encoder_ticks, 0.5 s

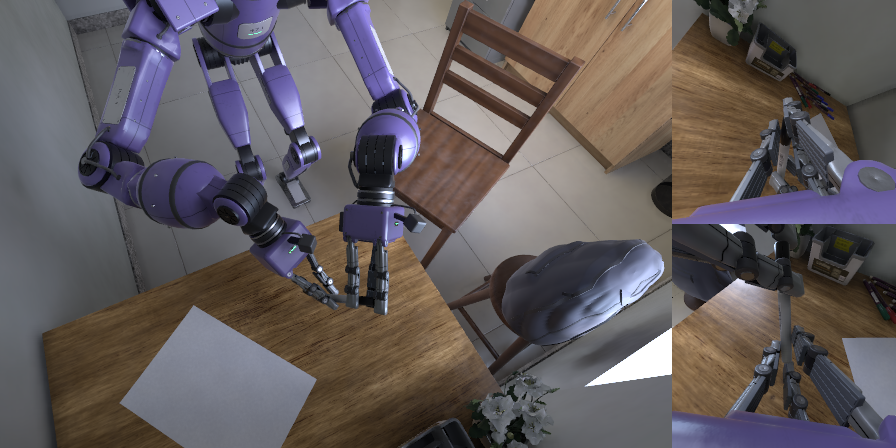R joints 77 57 -24 100 -125 67 23, 773 -127 81, 62 35 -70, 41 -91 -10, 12. L joints 91 25 -21 86 -153 72 76, 835 -73 147, 73 -38 -56, 19 -68 71, 13. Torso joints 258. Camera 968 -247 776, -41 26 -88, 45 89 6
2926,2696,1775,3189,629,2810,2307,12,3080,2335,1809,3032,308,2864,2912,13,258

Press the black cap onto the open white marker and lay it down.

2923,2699,1775,3193,628,2811,2307,6,3081,2336,1807,3030,304,2862,2910,42,258
